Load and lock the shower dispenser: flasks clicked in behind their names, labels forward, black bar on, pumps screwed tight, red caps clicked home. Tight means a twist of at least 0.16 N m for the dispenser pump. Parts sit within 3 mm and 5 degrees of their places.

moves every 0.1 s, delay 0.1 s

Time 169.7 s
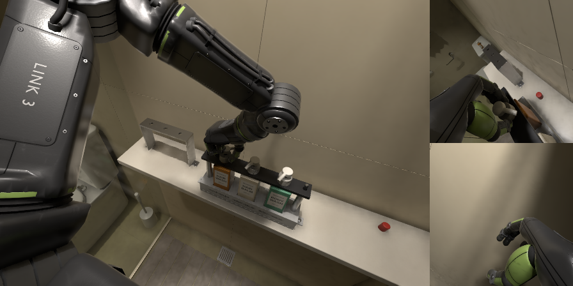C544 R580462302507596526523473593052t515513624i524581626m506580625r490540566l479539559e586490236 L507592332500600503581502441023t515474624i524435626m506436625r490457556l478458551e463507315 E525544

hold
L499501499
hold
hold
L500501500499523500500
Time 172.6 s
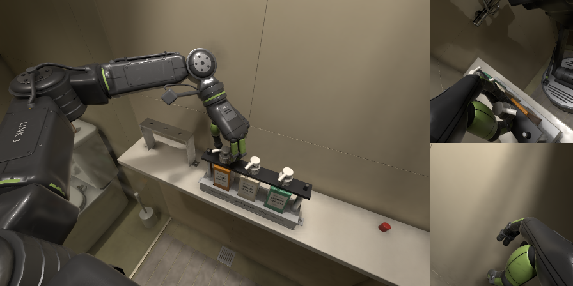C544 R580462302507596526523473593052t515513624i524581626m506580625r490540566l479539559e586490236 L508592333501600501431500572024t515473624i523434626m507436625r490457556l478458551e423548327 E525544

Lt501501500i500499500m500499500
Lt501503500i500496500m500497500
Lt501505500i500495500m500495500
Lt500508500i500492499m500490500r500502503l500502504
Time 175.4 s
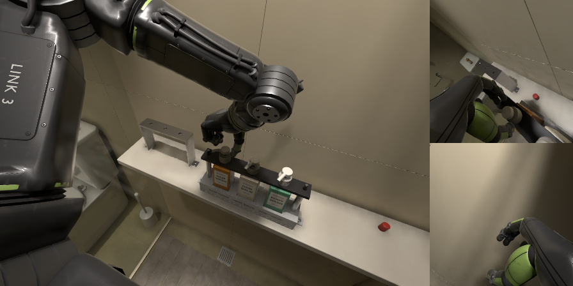C544 R580462302507596526523473593052t515513624i524581626m506580625r490540566l479539559e585490236 L507586332500600501567501425040t515481624i523426626m507425625r490460566l479461560e453509318 E525544

L499518499t500489500m500512500
L499510499t500498499i500504499m500506499
Lt500494498i499504499m499501499
Lt501488497i499505498m499503498r500500498l500499498
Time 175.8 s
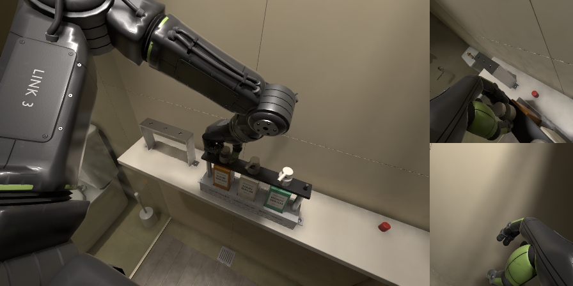C544 R580461302507596526523473593052t515513624i524581626m506580625r490540566l479539559e585490236 L507592333500600501569501428025t515475625i524435626m507435626r490460566l479461560e457512320 E525544

Lt501483496i499508498m499505498r500500497l501500497
L499502498500506500500t501483496m500506498l501500497
L499502499499526500500r500500497l501499497
L498502500499544499500i498509498r500500497l501500497e463499500
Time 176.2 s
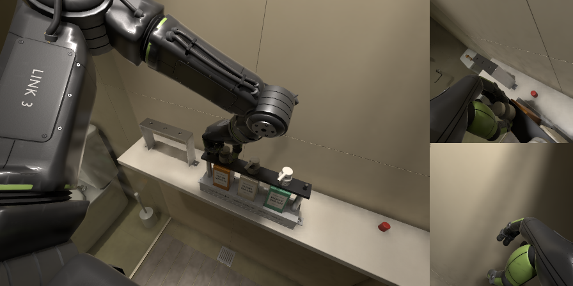C544 R580462302507596526523473593052t515513624i524581626m506580625r490540566l479539559e585490236 L507592332500600501563501423023t515473624i524435626m506435625r490460563l479461557e456512320 E525544

L498502500500553499500r500500497l500500498
L498502500500555500500r500500497l500500498
L499502500500554500500e442515495
L499502500500553500500r500499497l500499498
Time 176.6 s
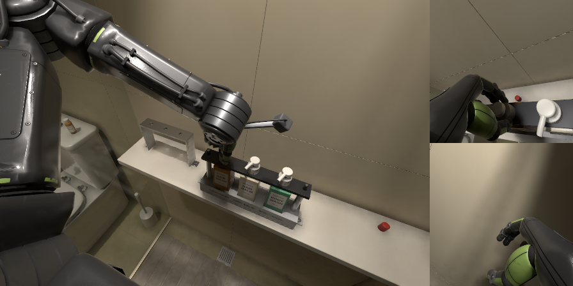C544 R580462302507596526523473593052t515513624i524581626m506580625r490540566l479539559e586490236 L507593333500600501493501400023t515473625i523435626m506436625r490460560l479461554e438515320 E525544

L499502500500551500500
L499502500500548500500e455521490
L499502500500543499500i499509497r499499498l500499499
L499502500500539499500
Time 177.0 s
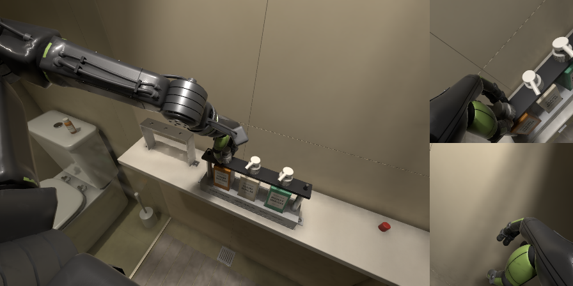C544 R580462302507596526523473593052t515513624i524581626m506580625r490540566l479539559e586490236 L507592333500600500430500429023t516473625i523435626m506436625r491459557l479460552e418523317 E525544

L500502500501537499500
L500502500501536499500r500498499l500499499e489524503
L500502500500537500500e492533508
L500502500500537500500e499536511
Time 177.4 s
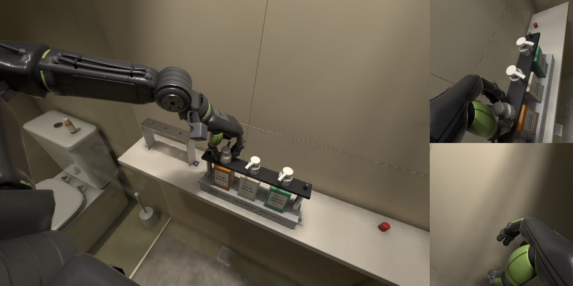C544 R580462302507596526523473593052t515513624i524581626m506580625r490540566l479539559e586490236 L507593333501600501403501475023t516473625i524435625m506436625r490457556l478458551e410531316 E525544

L500502500500541500500e507537514
L500502500500546499500
L500502500500550499500
L501502499500553499500
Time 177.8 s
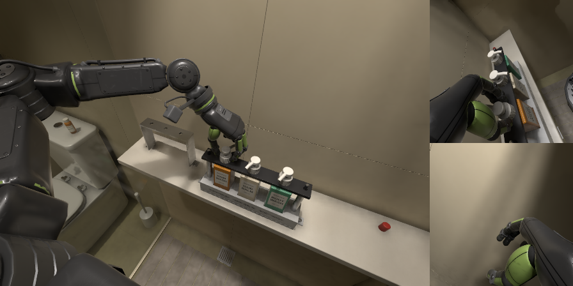C544 R580462302507596526523473593052t515513624i524581626m506580625r490540566l479539559e586490236 L508592333501600501407500536023t516473625i524434625m506435625r490457556l478458551e413544321 E525544

L501502499500539499500
L500501499500518500500
L500501499t499485496m500505499
hold
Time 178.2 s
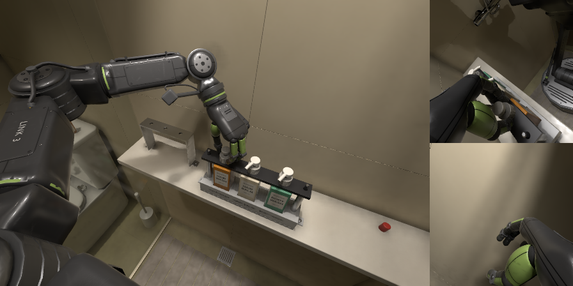C544 R580462302507596526523473593052t515513624i524581626m506580625r490540566l479539559e586490236 L508592333501600500430500572023t516473625i524434625m506436625r490457556l478458551e423548327 E525544

Lt499486497i499509498m500504499
Lt500494499i499504499m500502499
Lt501500500i500499500m500500499
Lt501502500i500497500m500498500
Lt501504500i500495500m500496500
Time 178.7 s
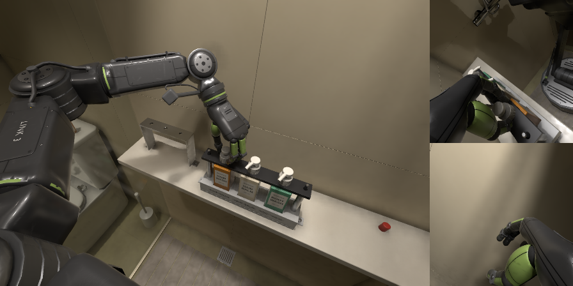C544 R580461302507596526523473593052t515513624i524581626m506580625r490540566l479539559e586490236 L508593333501600500431500572025t515474625i524434626m506435625r490457556l478458551e424548327 E525544

Lt500508500i500492500m500491500r500501502l500501501
Lt500506500r500502506l501502505
L500492499i500497500r500502504l500502504
L500481499m500499500r500503504l501502504
